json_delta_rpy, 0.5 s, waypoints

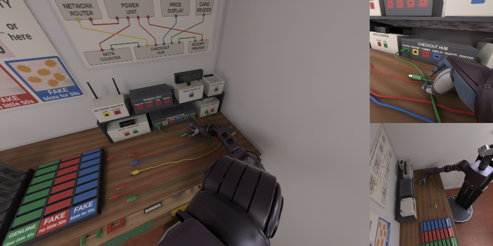R 400 -491 16, 49 47 -73, 86 -41 31, 13, tips 15 21 104, 12 57 105, 5 37 63, -8 34 56, -18 33 50. Base. Head -52 45. Camera 99 -67 623, 44 -56 -71, -79 -61 0

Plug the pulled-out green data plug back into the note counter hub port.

{"arm": {"position": {"x": 8.7, "y": 20.5, "z": -2.5}, "rotation": {"roll": 0.0, "pitch": 0.3, "yaw": 0.1}, "grip": 0.29, "thumb": {"thumb_x": -5.7, "thumb_y": -9.4, "thumb_z": 1.3}, "index": {"index_x": -0.2, "index_y": 0.2, "index_z": 0.0}, "middle": {"middle_x": -0.1, "middle_y": -0.1, "middle_z": -0.8}, "ring": {"ring_x": 0.0, "ring_y": 0.0, "ring_z": 0.1}, "little": {"little_x": 0.0, "little_y": 0.0, "little_z": -0.4}}, "base": {"forward": 0.1, "left": 0.0, "turn_left": 0.0}, "head": {"pan": 0.1, "tilt": 0.0}}
